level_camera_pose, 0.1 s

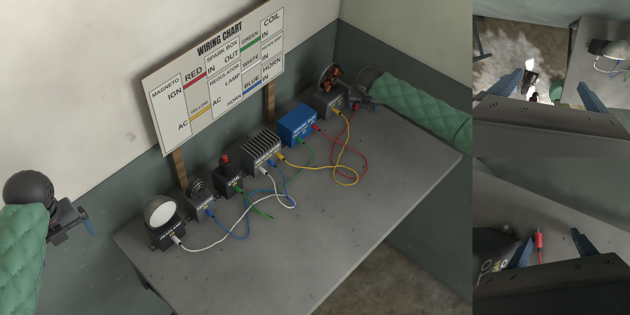R 384 1271 1200, 8 94 34, 98 0 -21, 75. L -430 936 498, 0 100 0, 80 0 60, 110. Base. Camera 1288, -4 79 61, 100 6 0
R596818550508594534598500479075 L393734374500600500580500560110 B500500500

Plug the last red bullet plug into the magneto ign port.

R596818550508594534598500479035
